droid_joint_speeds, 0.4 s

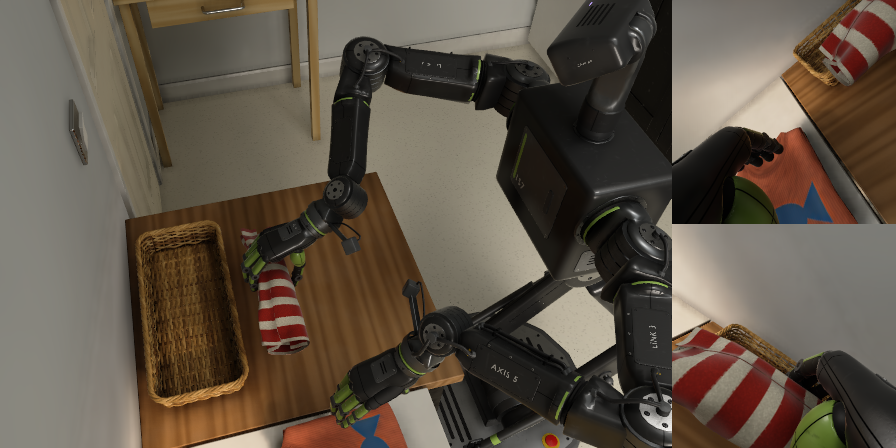R joints 99 22 -110 96 -142 58 -84, 602 -15 137, 29 12 -95, 95 6 30, 63, tips 16 3 124, 21 81 125, 4 81 125, -13 79 122, -28 80 109. L joints 108 63 -113 120 61 -62 66, 483 255 132, -1 0 -100, -100 0 1, 96, tips 15 12 123, 21 -106 124, 4 -106 125, -12 -107 122, -28 -103 103. Torso joints 396. Base. Camera 660 713 1156, -16 -63 -76, -97 24 0

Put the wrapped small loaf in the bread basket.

[0.00, 0.00, 0.00, 0.00, 0.00, 0.00, 0.00, 0.50, 0.000, 0.000, 0.000, 0.000, 0.000, 0.000, 0.000, 0.000, 0.000, 0.000, 0.000, 0.000, 0.000, 0.000, 0.000, 0.00, 0.00, 0.00, 0.00, 0.00, 0.00, 0.00, 0.00, 0.000, 0.000, 0.000, 0.000, 0.000, 0.000, 0.000, 0.000, 0.000, 0.000, 0.000, 0.000, 0.000, 0.000, 0.000, 0.000, 0.033, 0.000, 0.000]
